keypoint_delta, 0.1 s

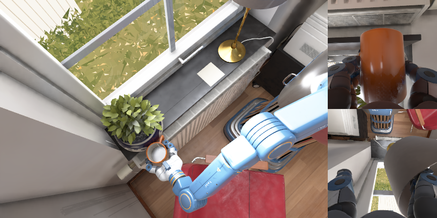R 359 344 638, 0 100 0, -76 0 -65, 115, tips 0 -72 116, 15 70 118, -15 70 118. L -99 791 76, -58 42 70, -76 2 -64, 70, tips 0 48 115, 16 -45 117, -15 -45 117. Camera 862, -9 94 32, 100 10 0

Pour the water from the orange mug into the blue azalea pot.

R500500500 L498499503511498511489499491t500483498i497515498m499515498
